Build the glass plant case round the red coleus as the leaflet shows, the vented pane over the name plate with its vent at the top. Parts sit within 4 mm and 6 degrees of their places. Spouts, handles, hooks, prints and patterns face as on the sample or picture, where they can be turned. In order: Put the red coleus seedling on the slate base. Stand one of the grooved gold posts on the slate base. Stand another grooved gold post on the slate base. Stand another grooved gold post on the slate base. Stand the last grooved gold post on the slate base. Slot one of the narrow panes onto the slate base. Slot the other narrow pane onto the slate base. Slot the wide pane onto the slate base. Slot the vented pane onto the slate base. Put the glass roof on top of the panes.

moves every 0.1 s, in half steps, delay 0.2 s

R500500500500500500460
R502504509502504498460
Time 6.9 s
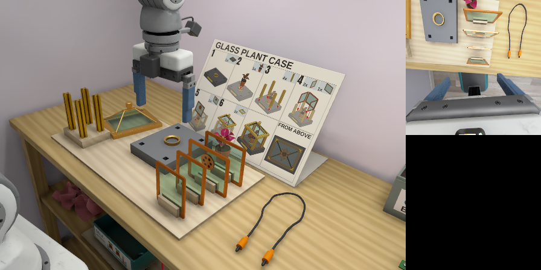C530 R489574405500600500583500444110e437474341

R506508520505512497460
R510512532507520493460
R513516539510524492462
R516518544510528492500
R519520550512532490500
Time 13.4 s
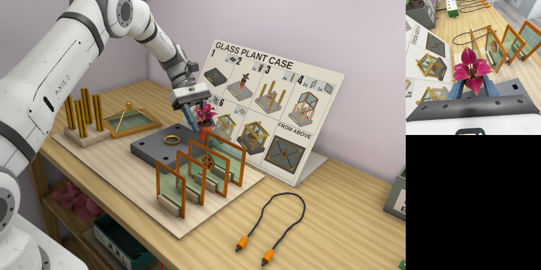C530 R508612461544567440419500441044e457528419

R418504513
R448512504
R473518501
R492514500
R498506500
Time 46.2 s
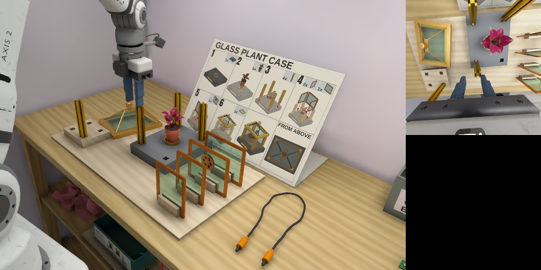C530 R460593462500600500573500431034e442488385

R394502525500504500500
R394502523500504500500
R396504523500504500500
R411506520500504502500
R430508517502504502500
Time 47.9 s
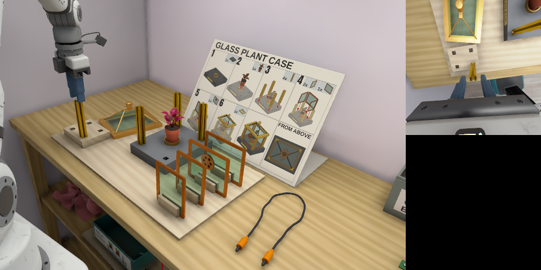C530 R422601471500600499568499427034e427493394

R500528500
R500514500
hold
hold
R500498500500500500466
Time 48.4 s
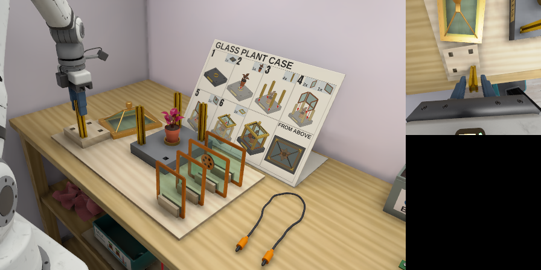C530 R422609471500600499568499427034e427496397

hold
hold
hold
hold
hold
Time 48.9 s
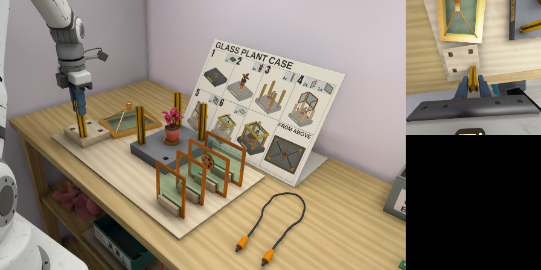C530 R422609471500600499568499427018e427496397

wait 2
R500482500
R500464500
R502450498500498500500
R509450496500496500500
R540458483500494500500
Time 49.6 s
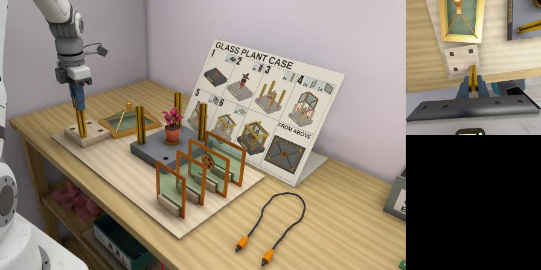C530 R422603471500600499569499427017e427494394

R573470467500494500500
R600484456500494500500
R607492453
R609498453500498500500
R611500452500498498500
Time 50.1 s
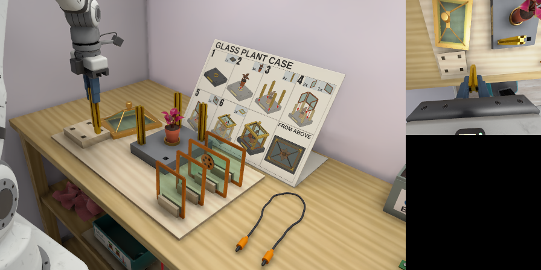C530 R441597463500600500572500431017e435488386

R611500452
R609500451
R609498451
R609498453
R595502459
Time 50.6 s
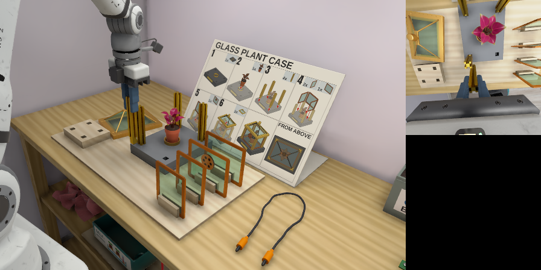C530 R469597451500600500573500431017e445485379

R578508466498500500500
R551514477
R529516487
R511512496
R502504498
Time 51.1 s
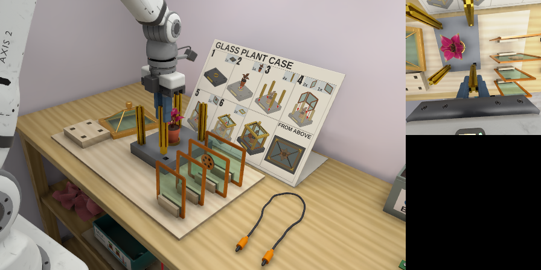C530 R486599443500600499573500431017e453486377

hold
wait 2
R500500500
R498504500
R498506500
R500508500
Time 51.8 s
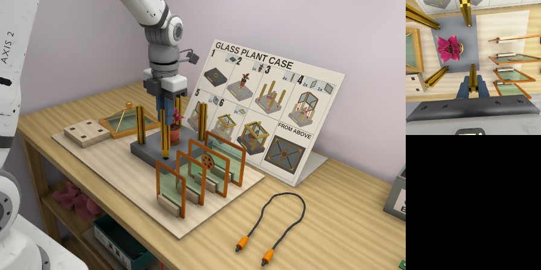C530 R487600443500600499573499431017e453486378

R500508500
R500510500
R500514500
R500520498
R500526498
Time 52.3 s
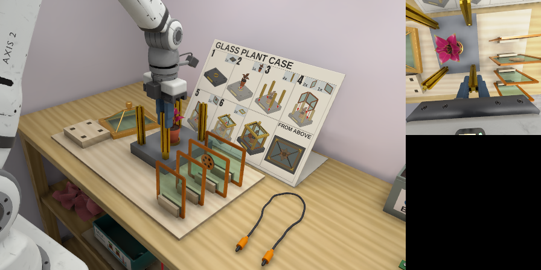C530 R487602443500600499573499431017e453487379

R500530500
R500532500500500500500
R500534500
hold
R500518500
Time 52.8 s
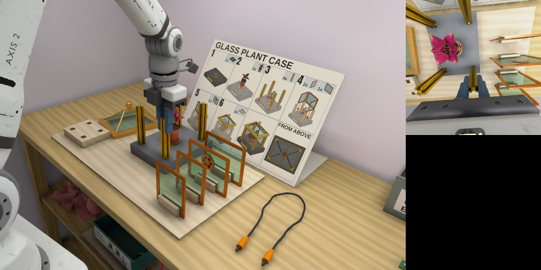C530 R487607443500600499573499431017e455488381

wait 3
R500508500
R500500500500500500517
hold
R500498500
hold
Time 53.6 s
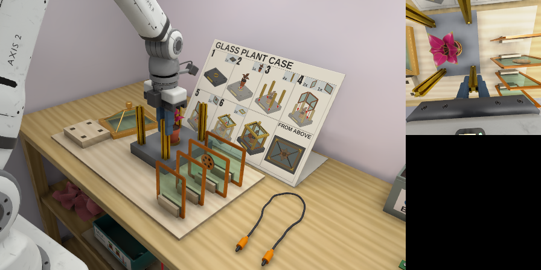C530 R487607443500600500573500431025e455488381

hold
hold
R498478500
R498456498500498500500
R501438492500490500500
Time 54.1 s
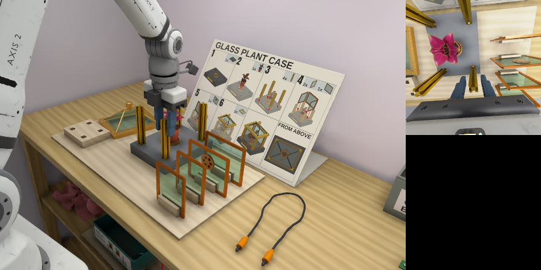C530 R487606443500600499573500431034e454488380

R503438482500482500488
R505456474500472500500
R504480468500466500500
R504498466500462500500
R506502467500462500500
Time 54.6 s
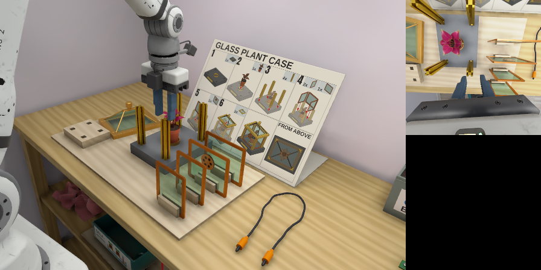C530 R487594438500600500584500446022e451483371

R506504467500462500500
R506506467500462500500
R505506464500462500500
R505506464500462500500
R505506464498462500500
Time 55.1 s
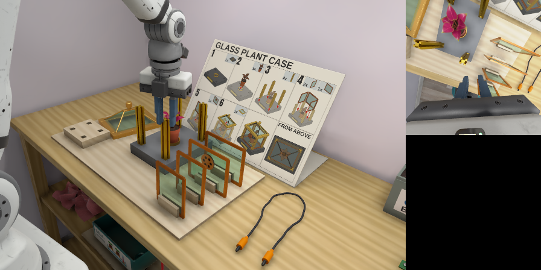C530 R489595429500600500597500478022e450481366

R507506465498462500500
R506506467500462500500
R504506466500462500500
R505506464500462500500
R505506464500462500500
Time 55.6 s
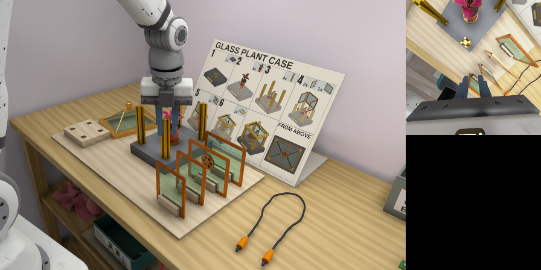C530 R490597420500600500599500512022e450479362

R507506465500464500500
R507506465500462500500
R505506464500462498500
R505506462500462498500
R505508464498462500500
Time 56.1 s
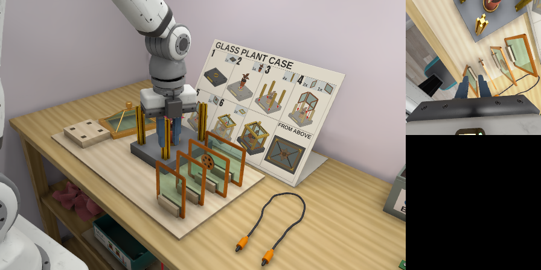C530 R491599412499600500591500541022e449478358

R507510465498464500500
R506510469500468500500
R505510474500474500500
R503512482500482500500
R500514488500488500500
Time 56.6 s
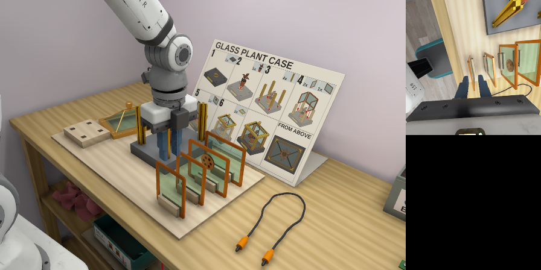C530 R493601403500600500573500569022e449477354

hold
R500502498
hold
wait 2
R500518500498500500500
R500536500
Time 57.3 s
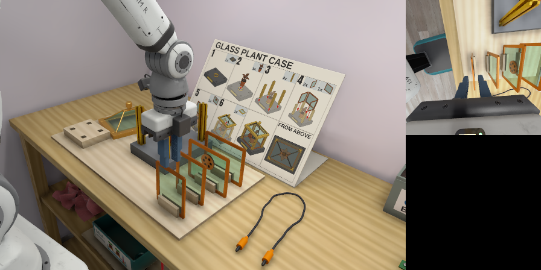C530 R493603401500600500569500573022e450477354

R500540500
R500530500
R500516500
hold
hold
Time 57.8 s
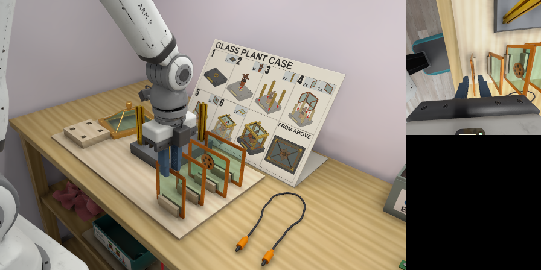C530 R493610401500600499569501573022e454479359

R500498500500500500478
hold
R500500500
hold
hold
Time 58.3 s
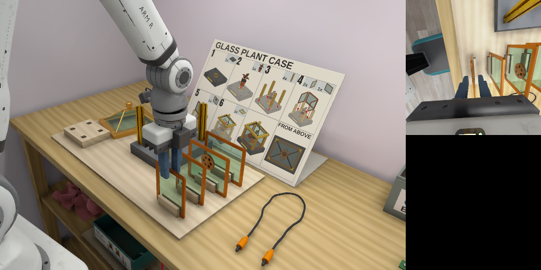C530 R493610401500600499569501573013e454479359

hold
hold
hold
R500480500
R500458500
R500436500500502500500
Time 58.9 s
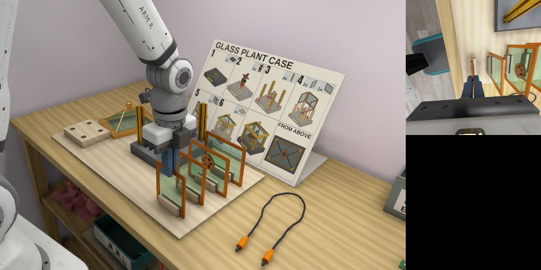C530 R493609401500600499569501573003e453479359

R500422500500504500500
R500406500500506500500
R500394500500506500500
R500390508500506500500
R502394521500506500500
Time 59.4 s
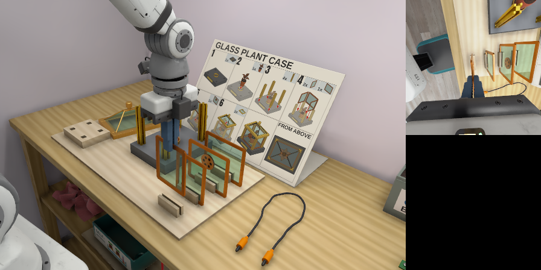C530 R493588401500600499571500570003e443475347

R505410548500502500500
R508430575500498500500
R512460598500494500500
R513482606500494500500
R512496610502494500500
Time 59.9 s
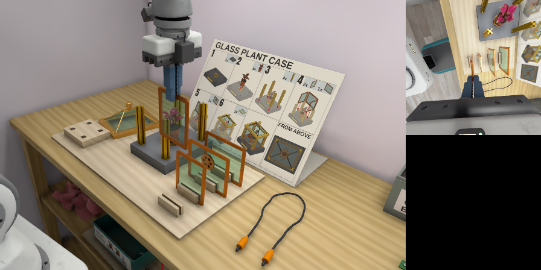C530 R495568416500600499572500570003e442475348

R512500610502494500500
R512502610
R514502610500498500500
R511500612502498500500
R512500610502498500500
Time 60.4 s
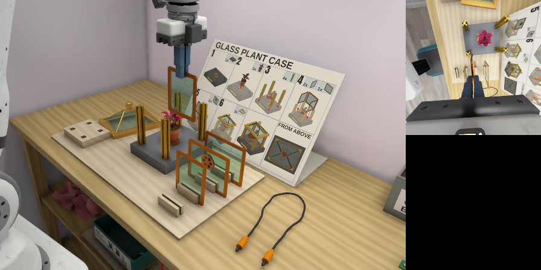C530 R497567441500600499569501572003e450480365

R512500608
R513502606
R511504594
R508508575
R505512548
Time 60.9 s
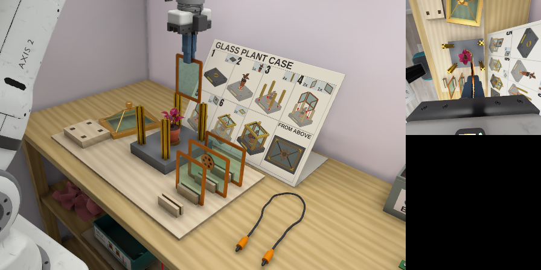C530 R501568471500600499568501573003e459496390

R503516525
R500510508
hold
hold
hold
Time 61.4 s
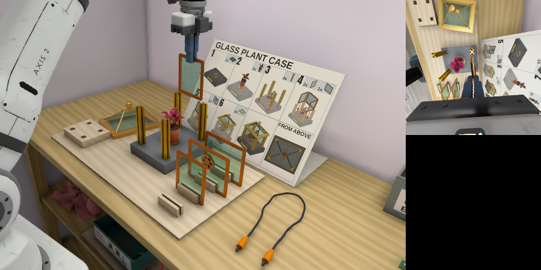C530 R502570478500600499568500573003e461501396

hold
R500508498
R500518498500500498500
R500528498
R498534500
R498552500
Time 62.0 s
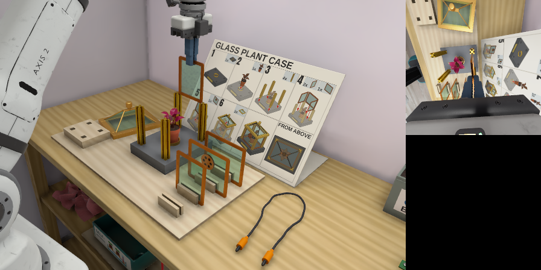C530 R502573478501600500568500573003e461501396

R500574500
R500586500
R500586500
R500576500
R500564498
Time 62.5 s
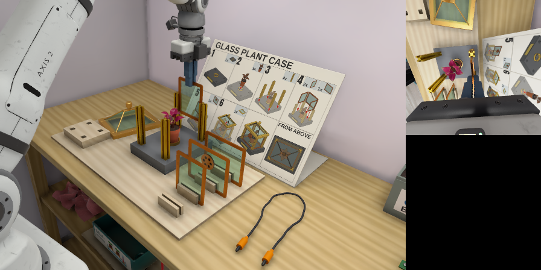C530 R502592478501600500568500573003e462504400

R500540498
R498522498
hold
R500502500
hold
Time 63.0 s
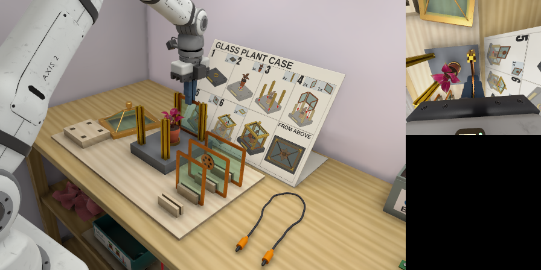C530 R502602478501600500568499573003e463507402

hold
R500500500500500500519
hold
hold
hold
hold
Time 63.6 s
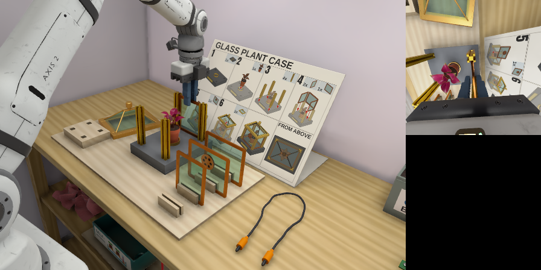C530 R502602478501600500568500573018e464507402

hold
hold
hold
R498478498
R500458490
R502456460500498500500
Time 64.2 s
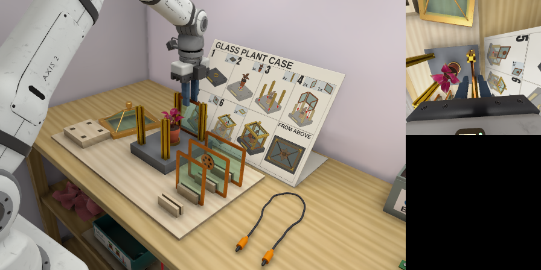C530 R502602478501600500568500573022e463507402

R502470423
R505488399500498500500
R505502389500498500500
R505512387498498502500
R503512389498498502500
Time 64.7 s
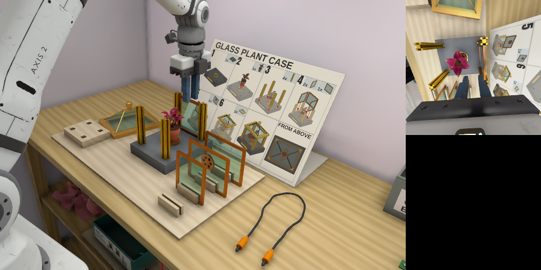C530 R502595462501600500567499574022e461494388

R503512389
R503512389
R505512389500502502500
R504510393500504502500
R504512405
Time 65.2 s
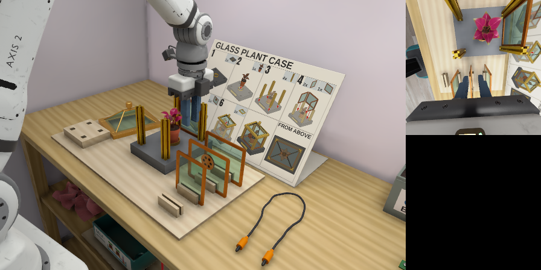C530 R503598436500600500566500575022e459486374

R502514423498502500500
R503516452498502500500
R501516474
R500510490
R501504496
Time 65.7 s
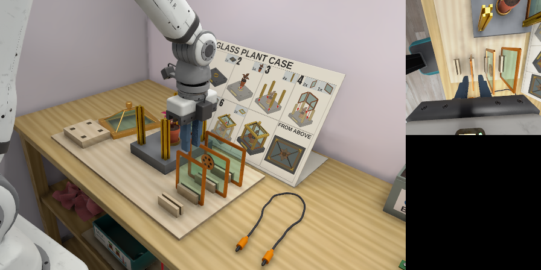C530 R504602414499600500568501573022e458482363

hold
hold
hold
R500518500500502500500
R500536500
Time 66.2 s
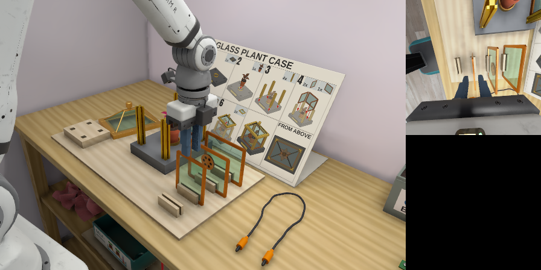C530 R504603413499600499568501573022e458482363

R500540498
R500530498
hold
R500506500
hold
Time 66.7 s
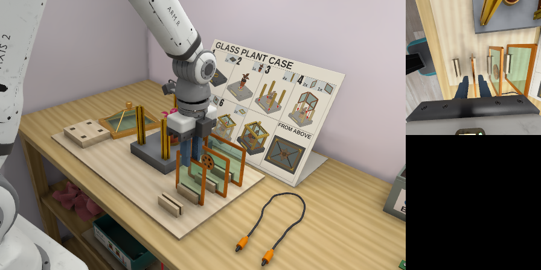C530 R504610413499600499569501572022e461484367

R500500500500500500478
hold
hold
hold
hold
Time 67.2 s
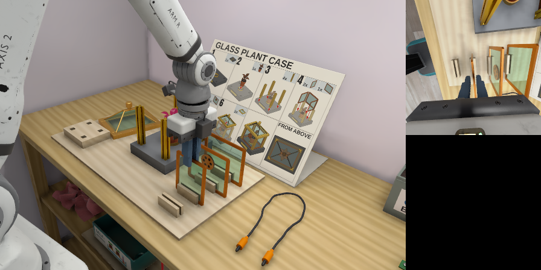C530 R504611413499600499569501572004e462484367

hold
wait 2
R500478500
R500454500
R500430500500504500500
R500418500500508500500
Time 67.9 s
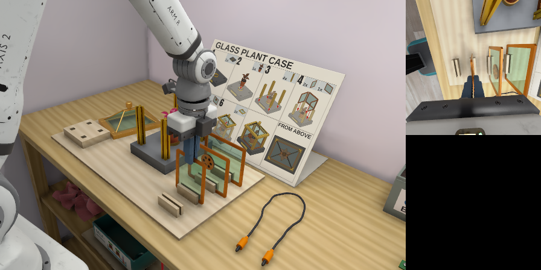C530 R504606413499600499569501572003e460483365

R500402500500510500500
R498390502500512500500
R492386511500512500500
R483392525500510500500
R466414551500504500500
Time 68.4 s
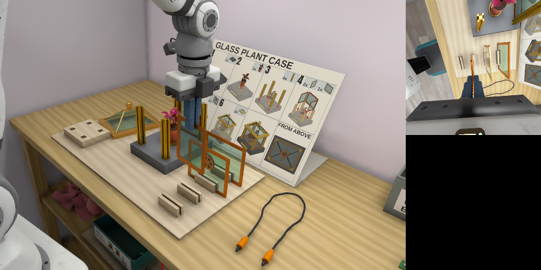C530 R503581413499600499575501566003e449477354

R450438572500498500500
R441468589500492500500
R436488594502488500500
R433500595502488500500
R436502594502490500500
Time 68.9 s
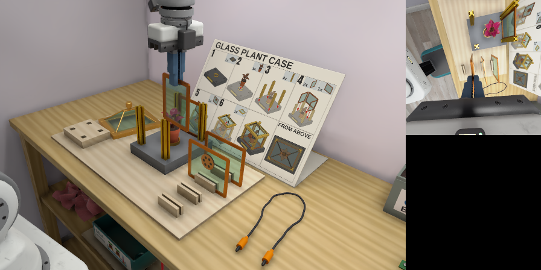C530 R491567432500600499574501568003e446477358

R444504583502492500500
R453508566502494500500
R469512543
R483516523500498500500
R494512509
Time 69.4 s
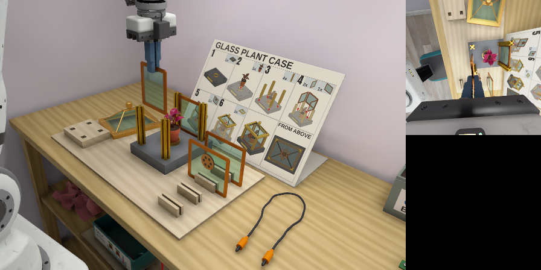C530 R478569450500600500569500572003e445481369

hold
hold
hold
hold
R500508498
R502518498
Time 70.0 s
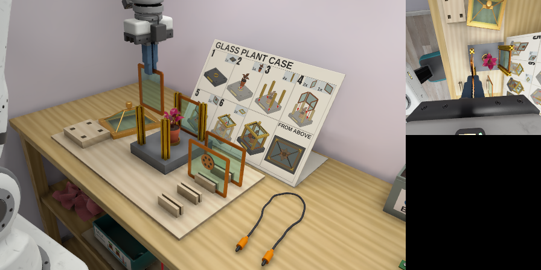C530 R477570452500600500569500573003e445481371

R502526498
R500534500502498500500
R498552500
R500574500500500500500
R500586500
